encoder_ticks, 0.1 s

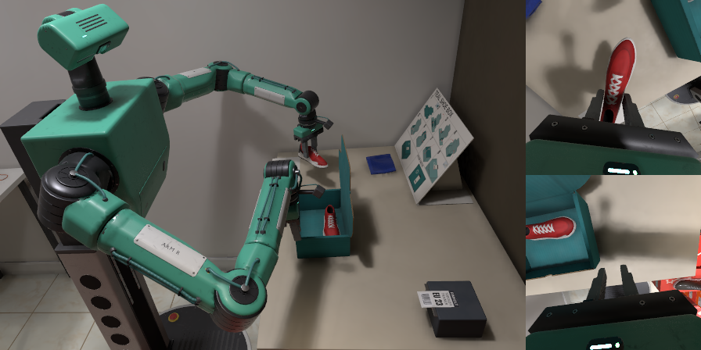R joints 60 18 -77 105 56 -99 78, 511 5 157, 13 0 -99, 3 -100 0, 25. L joints 62 69 -75 96 77 -80 -19, 553 474 143, 1 2 -100, -72 -70 -2, 33. Torso joints 718. Base. Camera 583 -860 940, -14 82 -55, 99 9 -12
2733,2255,1178,3246,2682,926,2936,25,2751,2832,1193,3143,2930,1143,1837,33,718,0,0,2048

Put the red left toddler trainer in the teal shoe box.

2733,2255,1177,3246,2681,926,2936,25,2752,2801,1193,3182,2922,1128,1794,30,718,0,0,2048
